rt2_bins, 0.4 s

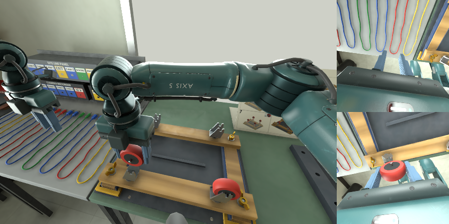R 332 105 154, 0 0 -100, -18 -98 0, 63. L 418 381 165, 0 1 -100, -25 -97 -1, 34. Base. Camera 116 5 457, 80 4 -60, 5 -100 0

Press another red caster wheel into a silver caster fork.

0 127 135 123 128 128 128 132 128 128 128 128 128 128 176 128 128 128
